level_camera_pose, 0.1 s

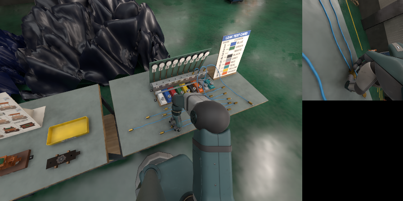R 161 766 212, -38 91 -14, 51 8 -86, 10, tips 17 29 107, 18 64 106, 7 44 75. Base. Head 70 60. Camera 1566, 0 87 50, 100 0 0
R540692303462591486551508414010t500500500i500500500m500500500 B500500500 E500500

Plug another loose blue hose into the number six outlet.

R540695303462591487551509415004t500505500i500500502
